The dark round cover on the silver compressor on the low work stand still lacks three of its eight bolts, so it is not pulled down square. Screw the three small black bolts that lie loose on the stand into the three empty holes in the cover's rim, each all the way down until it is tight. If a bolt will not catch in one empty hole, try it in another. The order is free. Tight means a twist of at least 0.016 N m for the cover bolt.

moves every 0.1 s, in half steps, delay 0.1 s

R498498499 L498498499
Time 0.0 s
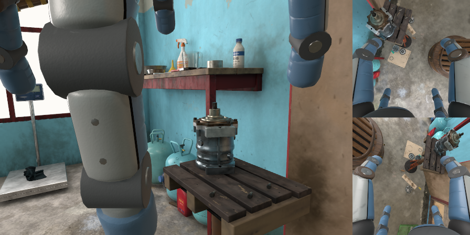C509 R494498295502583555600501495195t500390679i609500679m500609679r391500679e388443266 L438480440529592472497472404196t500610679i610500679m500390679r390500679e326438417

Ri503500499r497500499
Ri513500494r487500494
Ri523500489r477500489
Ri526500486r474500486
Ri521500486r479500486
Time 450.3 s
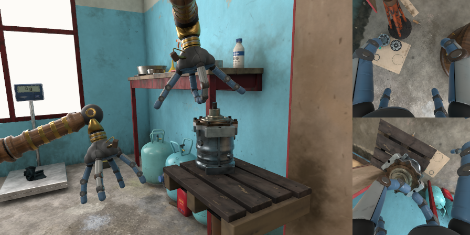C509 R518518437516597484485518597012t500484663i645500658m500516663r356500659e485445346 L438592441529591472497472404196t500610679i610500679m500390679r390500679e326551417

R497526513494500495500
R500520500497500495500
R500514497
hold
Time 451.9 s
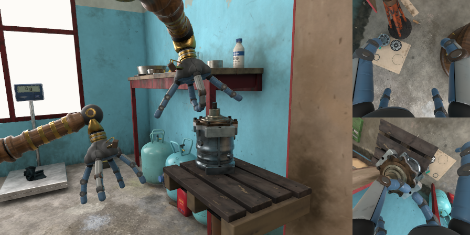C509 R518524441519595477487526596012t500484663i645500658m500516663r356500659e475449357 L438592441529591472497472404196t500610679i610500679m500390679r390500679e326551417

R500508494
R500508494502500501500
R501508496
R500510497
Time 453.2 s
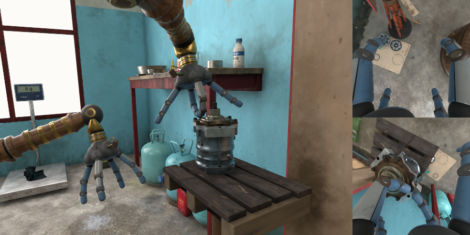C509 R518529441519596477486525596011t500485663i645500658m500515663r356500660e475452356 L438592441529591472497472404196t500610679i610500679m500390679r390500679e326551417

Rt500505500m500495500
Rt500505501m500495500
Rm500495500
Rt500500499m500498498
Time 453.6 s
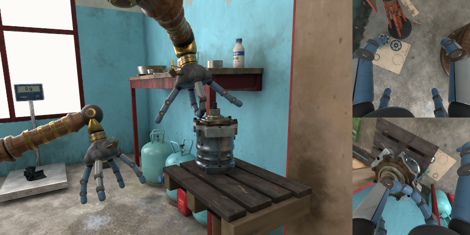C509 R518529441519596477486525596000t500492663i645500658m500511664r357500660e475452356 L438592441529591472497472404196t500610679i610500679m500390679r390500679e326551417

Rt500501497i496500503m500494494r499500499
Rt500504495i492500506m500490490r504500503
Rt500505495i492500506m500488490r507500506
Ri492500506r508500506
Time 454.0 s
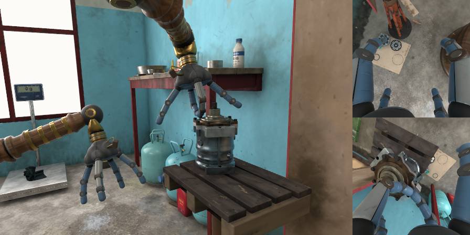C509 R518529441519596477486525596000t500493660i640500662m500509662r361500664e475452357 L438592441529591472497472404196t500610679i610500679m500390679r390500679e326552417

Rt500504497i492500506m500489492r506500504
Rt500504498i492500505r505500503
Ri492500505r506500504
Ri492500505r507500504
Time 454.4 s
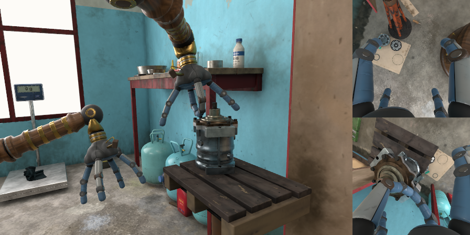C509 R518529441519596477486525596000t500494660i630500669m500509662r370500670e475452357 L438592441529591472497472404196t500610679i610500679m500390679r390500679e326551417

Ri492500505r507500504
Ri492500504
Rt500502499i491500504m500492495r507500504
Rt500498502i491500504m500498499r507500503
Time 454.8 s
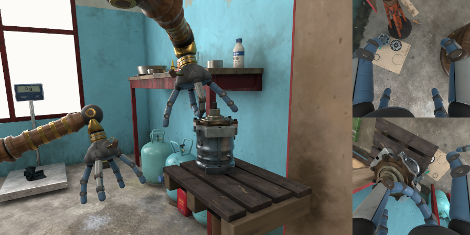C509 R518529441519596477486525596000t500494660i621500674m500509662r377500674e475452357 L438592441529591472497472404196t500610679i610500679m500390679r390500679e326551417

Rt500497501i499500501r501500500
R502498494502502501500t500497501i506500498m500499499r494500497
R504496493506506502500t500495501i518500490m500503500r483500490
R503494490509508502500t500493501i521500487m500506500r484500490
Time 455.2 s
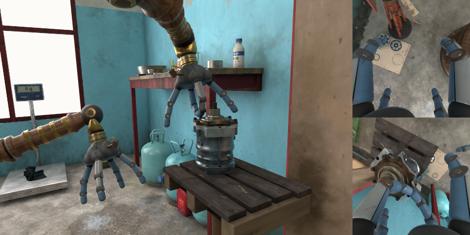C509 R518529441518596478487524596000t500491662i620500675m500510663r377500674e475452356 L438592441529591472497472404196t500610679i610500679m500390679r390500679e326551417

R502492491510506503500i519500487r485500489
R500494494510506503500i514500490m500504500r486500489
R500496494510506503500i509500493m500502500
R500496497510506503500
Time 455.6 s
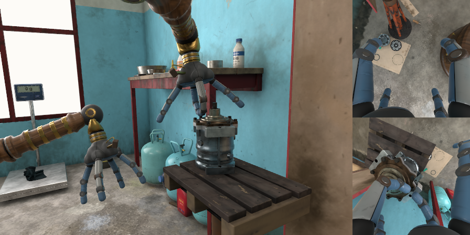C509 R518528440515598484492517598012t500484662i643500660m500516663r357500660e480452351 L438592440529591472497472404196t500610679i610500679m500390679r390500679e326551417

R501496496510506503500i501500499
R498498496507504504500
hold
hold
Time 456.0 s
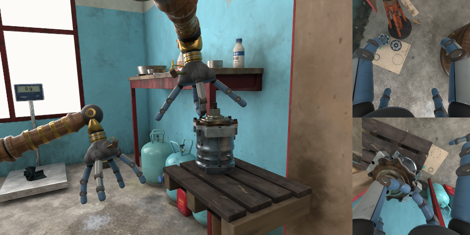C509 R518528440512599490495511599012t500484662i646500658m500516663r354500658e484453346 L438592441529591472497472404196t500610679i610500679m500390679r390500679e326551417

hold
hold
R498498499501500498500
R499502502
R499504502
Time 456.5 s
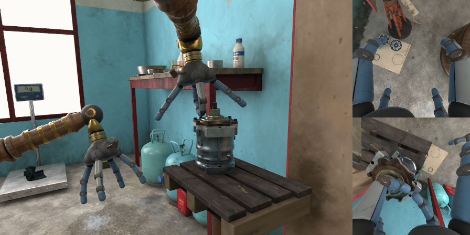C509 R518528440513599490495511599012t500484662i646500658m500516663r354500658e484453346 L438592441529591472497472404196t500610679i610500679m500390679r390500679e326551417

R498504499
hold
hold
hold
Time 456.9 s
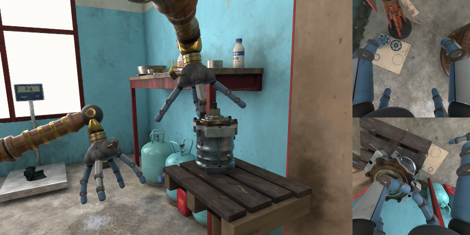C509 R518529440513599490495511599012t500484662i646500658m500516663r354500658e484454346 L438592441529591472497472404196t500610679i610500679m500390679r390500679e326551417

hold
hold
R498498499
hold
R498498499
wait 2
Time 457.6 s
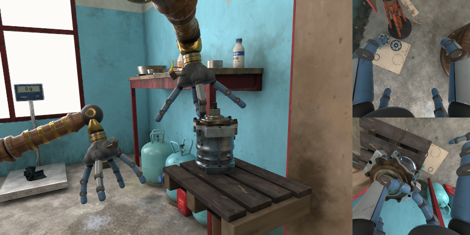C509 R518529441513599490495511599012t500484662i646500658m500516663r354500658e484454346 L438592441529591472497472404196t500610679i610500679m500390679r390500679e326551417

Rt500503500m500496500
Rt500505500m500495500
Rm500495500
Rt500499500m500495500
Rm500495500
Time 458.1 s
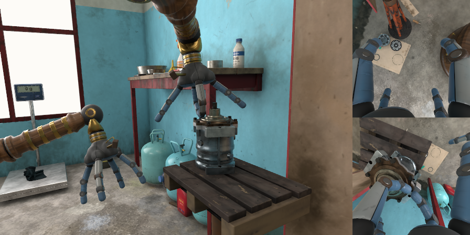C509 R518529440513599490495511599005t500487663i646500658m500512663r354500658e484454346 L438592441529591472497472404196t500610679i610500679m500390679r390500679e326551417

Rt500502499m500499499
Rt500506497i497500503m500495495r503500503
Rt500509495i493500506m500491492r507500506
Rt500509493i493500506m500489490
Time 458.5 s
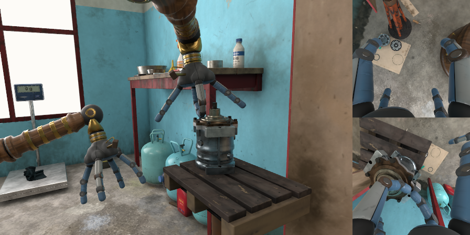C509 R518529441513599490495511599004t500487663i645500659m500511663r355500659e484453346 L438592441529591472497472404196t500610679i610500679m500390679r390500679e326551417

Rt500509493i492500506m500488490r508500506
Ri492500506r508500506
Ri492500506r508500506
Ri492500505r508500505
